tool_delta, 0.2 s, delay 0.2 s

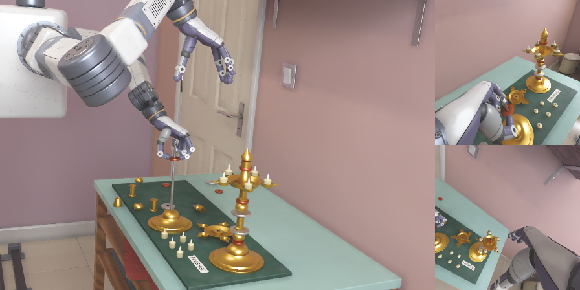R -25 146 1226, 0 100 0, 91 0 41, 96, tips 15 -12 123, 21 106 124, 4 106 125, -13 107 122, -28 104 102. L -89 427 1487, 4 90 -42, -100 1 -7, 14, tips 17 -26 107, 18 -65 108, 6 -44 65, -10 -43 57, -21 -41 52. Base. Camera 1440, 2 24 97, 100 -8 0

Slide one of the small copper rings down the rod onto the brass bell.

R500500500 L463500578500500500486t500499498i501505498m500500500r500501499l500500500 B500500500
